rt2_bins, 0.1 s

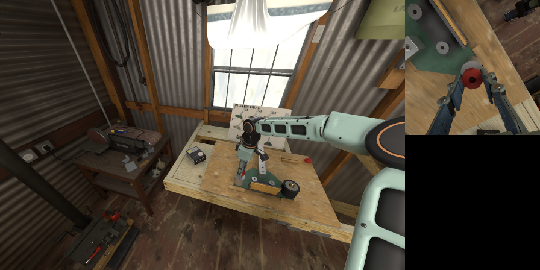R 494 254 128, 2 2 -100, -100 7 -2, 36. Base. Camera -5 182 688, 69 43 -58, 53 -85 0

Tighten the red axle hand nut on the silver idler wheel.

0 128 128 128 128 129 87 207 128 128 128
